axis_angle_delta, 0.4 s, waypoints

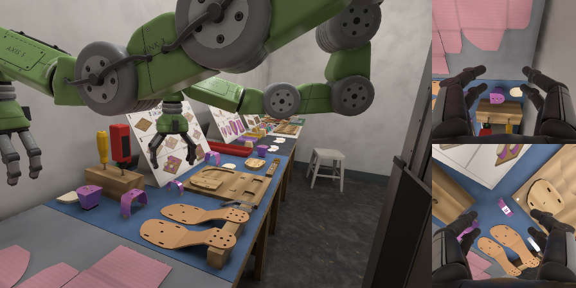R 503 -54 114, 0 0 -100, -68 -73 0, 91, tips 18 -53 147, 18 54 147, -18 53 147, -18 -54 147. L 684 266 154, 0 0 -100, 100 1 0, 62, tips 18 39 147, 18 -39 146, -18 -39 146, -18 39 146. Base. Camera 120 483 347, 39 -88 -26, -91 -42 4

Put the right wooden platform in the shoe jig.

right position: -3.2 -15.1 -1.9; rotation: -0.01 -0.01 -1.00 18.2; gripper: 9.1; thumb: 0.0 0.0 0.0; index: 0.0 0.1 0.0; middle: 0.0 0.1 0.0; ring: 0.0 0.0 0.0
left position: -1.8 -12.4 -5.4; rotation: 0.53 -0.84 -0.06 0.1; gripper: 6.2; index: 0.0 0.1 0.1; middle: 0.0 0.1 0.1; ring: 0.0 -0.1 0.1
base: 0.0 0.0 0.0
